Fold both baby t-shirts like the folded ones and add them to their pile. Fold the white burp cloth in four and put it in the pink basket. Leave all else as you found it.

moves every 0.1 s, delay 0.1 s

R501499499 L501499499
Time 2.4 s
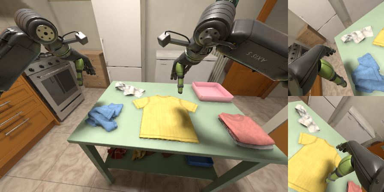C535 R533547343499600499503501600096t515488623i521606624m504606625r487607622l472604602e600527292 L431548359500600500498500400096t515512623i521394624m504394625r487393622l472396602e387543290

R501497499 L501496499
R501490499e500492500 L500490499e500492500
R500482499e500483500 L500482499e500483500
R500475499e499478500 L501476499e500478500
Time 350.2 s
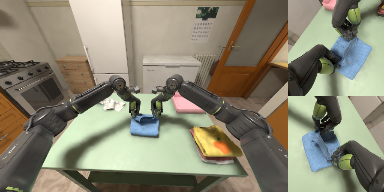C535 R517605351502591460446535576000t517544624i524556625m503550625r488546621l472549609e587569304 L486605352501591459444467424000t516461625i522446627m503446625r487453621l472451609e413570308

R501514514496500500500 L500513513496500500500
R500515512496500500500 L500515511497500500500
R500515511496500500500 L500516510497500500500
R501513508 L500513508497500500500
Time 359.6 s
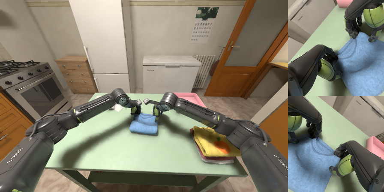C535 R517619359488599488498512599040t515520625i521574625m504574625r488575621l473577609e590578301 L486620365506599484455489411040t515481624i521426626m504426625r487425621l472424609e411577305

hold
hold
hold
Li501498500
hold
hold
hold
hold
hold
Li499499500
Li499499501
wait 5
Li500498500
R500503500 L500502498
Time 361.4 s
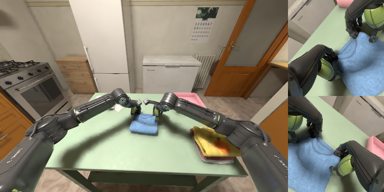C535 R517619359488599488498512599040t515520625i521575625m504574625r488575621l473577609e590578301 L486620365506599484455489411040t515481624i521426626m504426625r487425621l472424609e411577305

R499508500 L500503498499500501500
R498509499 L500503498
R499506499
R499505498 L500503498
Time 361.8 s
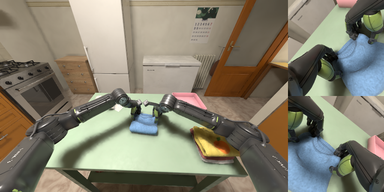C535 R517622359488599488498512599040t515520625i521574625m504574625r488575621l473577609e590579301 L486620365506599484455488411040t515481624i521426625m504426625r487425621l472424609e411577306

L500504498
Ri501501501
hold
L500504498i501498500
Rm500501501
Lt500499501
L500504498
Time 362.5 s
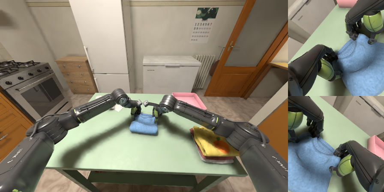C535 R517622360488599489499511599040t515519625i521573625m504574625r488575621l473577609e590580301 L486621365506599484455489411040t515481625i521426625m504426625r487425621l472424609e411577306

hold
Ri501502501
Rt500500499
hold
Rt500503499i500498500m500498500r500498500l500498500 Lt500495499i500500501m500502500r500502500l500503500
Rt500504500i500495500m500495500r500495500l500496500 Lt500493499i500504500m500505500r500505500l500505500
Ri500494500m500495500 Ll500505500
R500504498t500503501m500495500r500495500l500496500 Lt500496500i500505500m500505500r500505500l500505500
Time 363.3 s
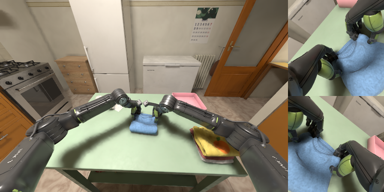C535 R517622360488599489498511599035t515522624i521571625m504571625r488572621l472574609e590580301 L486621365506599484455489411032t515476624i521427625m504429625r487428621l472427609e411577306

Rt500503501i500495500m500495500r500495500l500495500 L500504497t500497500m500505500r500505500l500505500
Rt500504500i500495500m500495500 Lt500497500i500504500m500505500l500505500
Rt500505500i500495500m500495500r500496500l500495500 Lt500496500i500504500m500505500r500505500l500505500
Rt500506500i500495500m500495500r500496500l500495500 Lt500496500m500505500r500505500l500505500
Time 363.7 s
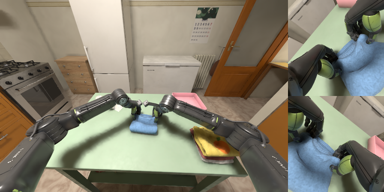C535 R517622360488599489498511599026t515525625i521565625m504565625r488566621l472569609e590580301 L486621365506599484455489411025t515473624i521432625m504435625r487434621l472433609e411577306

R500504498i500495500m500495500r500496500l500495500 Lt500495500i500503501m500505500l500505500
Rt500506500i500495500m500495500r500495500l500494500 L499504498t500495500i500503501m500505500r500505500l501505500
Rt500507500i500494500m500494500r500495500l500494500 Lt500494500i500504500m500505500r500505500l501505500
Rt500507500i500494500m500494500r500495500l500494500 Lt500494500i500506500m500506500r500505500l500505500
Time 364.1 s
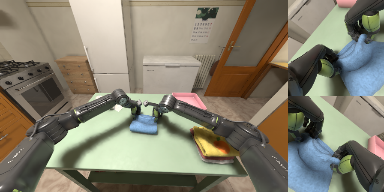C535 R517622360488599489498511599017t515529625i521560626m504560626r488561621l472562609e590580301 L486621365506599484455489411017t515470625i521435626m504440626r487440621l472439609e411577306

R500505498t500508499i500494499m500494499r500495500l500494500 Lt500493500i500506500m500506500r500505500l500505500
Rt499504498i500493499m500493499r500495500l500494500 Lt500492499i500505500m500506499r500505500l500505500
R500504498i500493499m500494499r500495500l501494500 L500505498t500496499i500507500m500507499r500505500l500505500
Rt499504499i499499500m500494500r500495500l501494500 Li500507499m500507499r500505500l500505500
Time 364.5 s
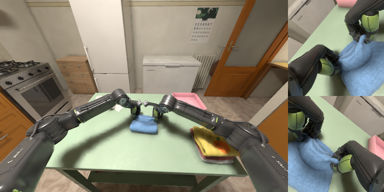C535 R517622360488599488498511599009t516530625i522555626m504554626r488555622l472555610e589580301 L486621365506599484455488411010t515467626i521440626m504444626r487446622l472445609e411577306

R500504498t500503499m500494499r500495500l501495500 Li499502499m500507499r500505500l500505500
Rt501513497i499493498m500497498r500494500 L499504497t500493498i499503499r500504500
Rt502529489i499484494m501493495 Lt501476492i499511496m501506496r500503500
Rt505542480i498477490m501490494 Lt504463483i499520492m501509494
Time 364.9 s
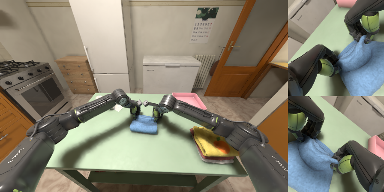C535 R516622360488599488498512599006t515531625i521553626m504551626r488548622l473549610e589580301 L486621365506599484455488412007t516468625i521443626m504448627r487451622l472451609e411577306

R501504498t505542478i498477488m501488493 Lt505456476i498523489m501512492
Rt505542478
Ri497476488m501487493 L500504499
R501505498t505542478i498475488 L500504499i496522490
